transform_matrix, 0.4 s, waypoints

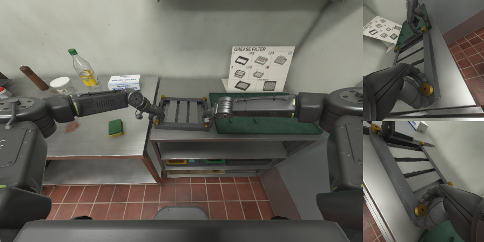R 535 -139 57, -12 -5 -99, 94 33 -12, 33, tips 13 16 104, 20 62 105, 5 62 106, -8 34 49, -18 34 44. L 553 137 56, -4 12 -99, -40 91 13, 33, tips 13 -16 104, 20 -61 105, 5 -62 105, -8 -34 49, -18 -35 43. Base. Head 0 50. Camera 131 0 573, 63 0 -77, 0 -100 0
right matrix: -0.329 0.937 -0.116 0.535 0.944 0.326 -0.048 -0.139 -0.007 -0.125 -0.992 0.057; gripper: 0.033; thumb: 0.013 0.016 0.104; index: 0.020 0.062 0.105; middle: 0.005 0.062 0.106; ring: -0.008 0.034 0.049; little: -0.018 0.034 0.044
left matrix: -0.913 -0.405 -0.041 0.553 -0.407 0.905 0.122 0.137 -0.012 0.128 -0.992 0.056; gripper: 0.033; thumb: 0.013 -0.016 0.104; index: 0.020 -0.061 0.105; middle: 0.005 -0.062 0.105; ring: -0.008 -0.034 0.049; little: -0.018 -0.035 0.043
base: 0.000 0.000 0.000
head: 0.000 0.880

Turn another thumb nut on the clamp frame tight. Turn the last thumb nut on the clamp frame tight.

right matrix: -0.955 0.293 -0.033 0.537 0.295 0.950 -0.105 -0.139 0.001 -0.110 -0.994 0.058; gripper: 0.024; thumb: 0.013 0.021 0.104; index: 0.020 0.058 0.105; middle: 0.005 0.058 0.106; ring: -0.008 0.034 0.055; little: -0.017 0.032 0.050
left matrix: -0.221 -0.970 -0.103 0.554 -0.975 0.219 0.024 0.135 -0.001 0.106 -0.994 0.057; gripper: 0.025; thumb: 0.013 -0.021 0.104; index: 0.020 -0.059 0.105; middle: 0.005 -0.058 0.105; ring: -0.008 -0.034 0.056; little: -0.017 -0.033 0.050
